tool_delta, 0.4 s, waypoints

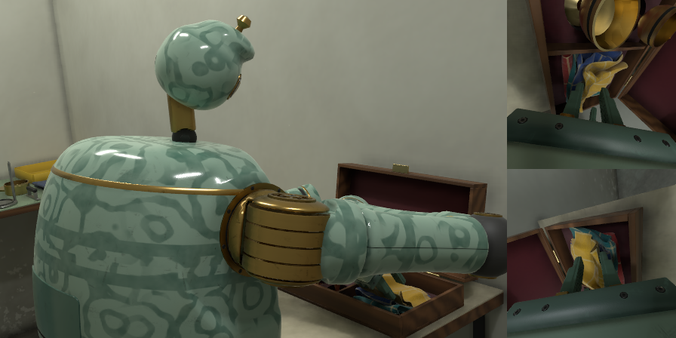R 239 510 1157, 45 81 37, -64 58 -50, 28. L 198 505 1211, 61 79 6, 66 -56 50, 28. Base. Camera 586, -2 21 98, 100 8 0

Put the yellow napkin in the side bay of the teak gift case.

R501498478500500500500 L500501478500500500500 B500500500
